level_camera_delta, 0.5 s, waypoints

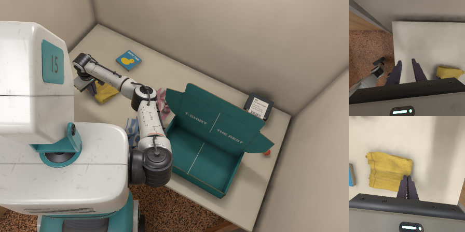R -270 1142 717, -1 99 10, -65 7 -75, 3. L -447 1086 627, 3 100 8, 33 -9 94, 35. Base. Camera 1179, 9 88 47, 99 -11 0

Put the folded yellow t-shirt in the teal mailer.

R511343456502485498499 L500500500 B500500500
